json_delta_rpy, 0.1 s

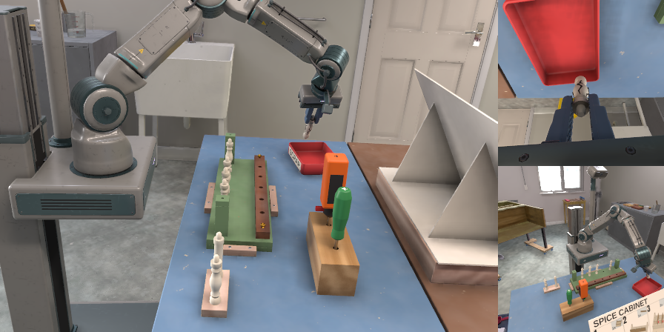R 629 164 151, -3 54 -84, -100 -5 0, 17. Base. Camera 310 -1101 563, 10 91 -41, 99 -9 5

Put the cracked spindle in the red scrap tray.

{"arm": {"position": {"x": 4.3, "y": 4.1, "z": -1.6}, "rotation": {"roll": 0.9, "pitch": 0.1, "yaw": 0.1}, "grip": 0.00}}
